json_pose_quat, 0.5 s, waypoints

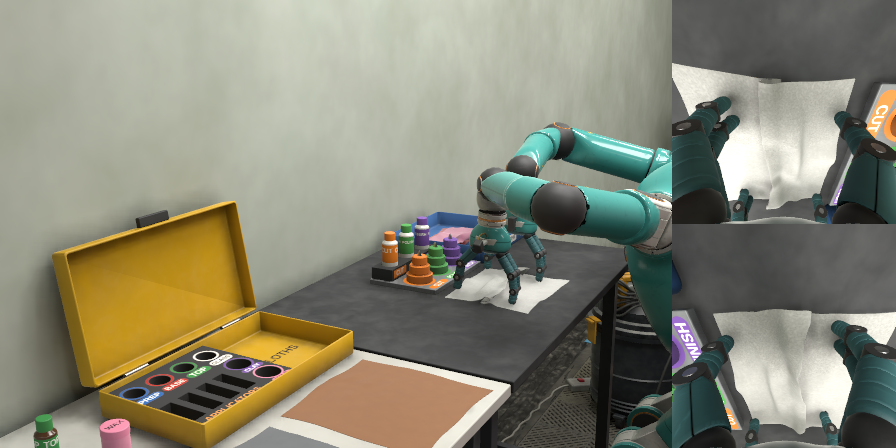R 393 152 21, 6 0 -100, -100 0 -6, 112, tips 0 -66 146, 12 60 147, -12 65 147. L 390 325 21, 7 1 -100, 100 0 7, 112, tips 0 67 145, 12 -65 147, -12 -59 148. Base. Camera -273 1893 597, 54 -81 -24, -83 -55 -3
{"right": {"position": [0.393, 0.152, 0.021], "rotation": [0.021, -0.706, 0.707, -0.018], "gripper": 0.112, "thumb": [0.000, -0.066, 0.146], "index": [0.012, 0.060, 0.147], "middle": [-0.012, 0.065, 0.147]}, "left": {"position": [0.390, 0.325, 0.021], "rotation": [0.021, 0.708, 0.706, 0.025], "gripper": 0.112, "thumb": [0.000, 0.067, 0.145], "index": [0.012, -0.065, 0.147], "middle": [-0.012, -0.059, 0.148]}, "base": [0.000, 0.000, 0.000]}

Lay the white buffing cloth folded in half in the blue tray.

{"right": {"position": [0.381, 0.153, 0.018], "rotation": [0.023, -0.707, 0.707, -0.021], "gripper": 0.123, "thumb": [0.000, -0.068, 0.146], "index": [0.012, 0.076, 0.145], "middle": [-0.012, 0.068, 0.147]}, "left": {"position": [0.374, 0.326, 0.019], "rotation": [0.021, 0.708, 0.706, 0.026], "gripper": 0.123, "thumb": [0.000, 0.069, 0.145], "index": [0.012, -0.068, 0.147], "middle": [-0.012, -0.075, 0.145]}}
